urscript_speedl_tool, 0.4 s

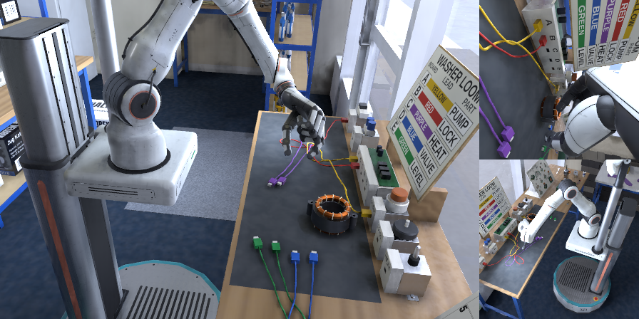R 197 593 1024, -24 64 -73, 93 -5 -36, 27, tips 22 33 177, 22 101 178, 9 62 105, -14 57 93, -31 56 84. Base. Camera 1555, 1 52 85, 100 -3 0

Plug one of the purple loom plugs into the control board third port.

speedl(in_tool([0.061, -0.079, 0.000, 0.22, 0.00, 0.18]), a=5)
rq_move(205)
set_thumb([0.000, 0.000, 0.000])
set_index([0.000, 0.000, 0.000])
set_middle([0.000, 0.000, 0.000])
set_ring([0.000, 0.000, 0.000])
set_little([0.000, 0.000, 0.000])
set_base([0.000, 0.000, 0.000])
